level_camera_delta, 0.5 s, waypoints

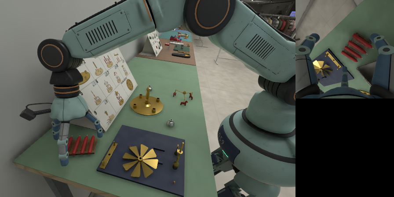R -194 358 279, 3 97 -26, -13 26 96, 136, tips 0 -76 147, 66 38 147, -66 38 146. Base. Camera 423, 4 55 84, 100 -8 0

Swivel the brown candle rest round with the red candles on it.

R499539499500500500501t500500499i500500499m500500500 B500500500
